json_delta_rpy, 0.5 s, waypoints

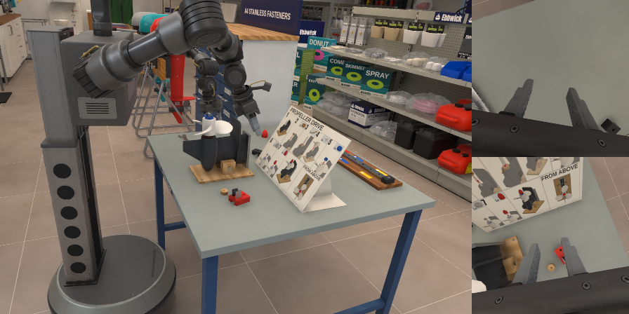R 567 -219 270, 42 4 -91, 9 -100 0, 34. L 485 367 89, 21 5 -98, 93 -31 18, 52. Base. Camera 299 -1325 676, 16 90 -41, 99 -15 6

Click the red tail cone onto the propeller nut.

{"right": {"position": {"x": 0.1, "y": -0.1, "z": -0.1}}, "left": {"position": {"x": 147.7, "y": 19.3, "z": 8.6}, "rotation": {"roll": 14.8, "pitch": -5.5, "yaw": -31.3}}, "base": {"forward": 0.1, "left": 0.0, "turn_left": 0.0}}
